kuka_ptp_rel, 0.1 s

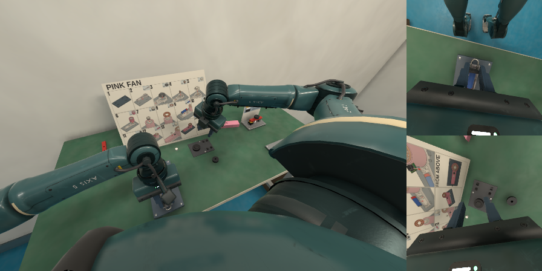R joints 67 69 -72 122 -116 82 127, 437 -301 107, 32 -6 -95, -91 -28 -29, 43. L joints 72 7 -88 105 -98 95 -93, 290 -47 62, -17 3 -99, 19 98 0, 22. Torso joints 392. Base. Camera 96 -47 502, 58 -41 -71, -58 -82 0

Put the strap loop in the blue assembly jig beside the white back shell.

L: PTP_REL {A1 -0.08, A2 0.01, A3 -0.10, A4 -0.06, A5 -0.10, A6 -0.09, A7 -0.06}
L: GRIP(0.4)
